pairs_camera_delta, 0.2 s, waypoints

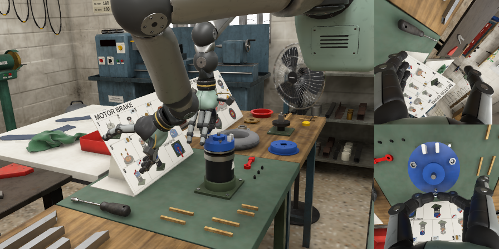R 67 28 1150, 4 96 28, -48 27 -84, 4, tips 0 -14 129, 23 87 142, 0 8 131, -23 83 143. L -167 73 987, -68 53 51, -73 -59 -35, 117, tips 0 69 145, 23 -66 147, 0 -66 147, -23 -66 147. Base. Camera 543, -5 -96 -28

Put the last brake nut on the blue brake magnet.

R: position x=+0 y=+4 z=-1 rotation rx=-0.3 ry=-0.1 rz=-0.2 grip=-4 thumb thumb_x=+0 thumb_y=+2 thumb_z=-1 index index_x=+0 index_y=+4 index_z=-2 middle middle_x=+0 middle_y=-6 middle_z=-3 ring ring_x=+0 ring_y=+0 ring_z=+0 | L: position x=+1 y=-1 z=+0 rotation rx=-0.1 ry=-0.1 rz=-0.3 thumb thumb_x=+0 thumb_y=+1 thumb_z=+0 middle middle_x=+0 middle_y=-1 middle_z=+0 ring ring_x=+0 ring_y=+0 ring_z=+0 | base forward=+1 left=+0 turn_left=+0.0
